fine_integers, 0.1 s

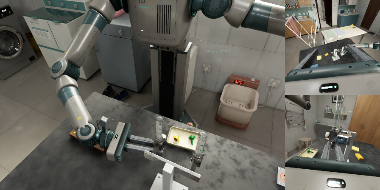R 592 196 947, -20 98 -7, 98 20 0, 18. L 391 451 1381, 80 -41 -43, -40 -91 13, 128. Camera 895 314 1505, -64 -35 -68, -41 91 -7
59161,19638,94672,-11038,-13479,-10314,1750,39076,45068,138076,23780,-3993,14562,12800

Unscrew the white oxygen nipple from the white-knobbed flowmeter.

59208,19603,94754,-12397,-12677,-11568,812,39116,44964,138085,23781,-4010,14578,12800
